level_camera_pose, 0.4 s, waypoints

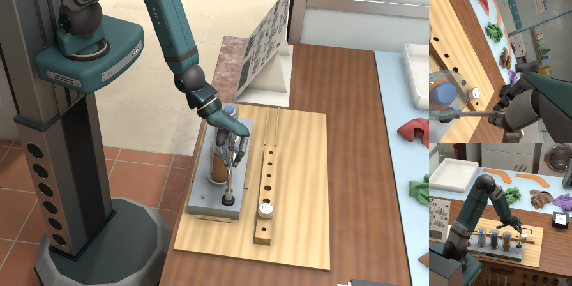R 69 902 949, -2 89 -45, 99 -5 -15, 0, tips 15 35 124, 16 55 126, 7 45 62. Base. Camera 1096, 2 66 75, 100 -3 0
R517725487498589455599495485000t500500500i500500500m500500500 B500500500

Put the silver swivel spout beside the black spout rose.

R517724487498589455599494485004t500496500i500504500 B500500501
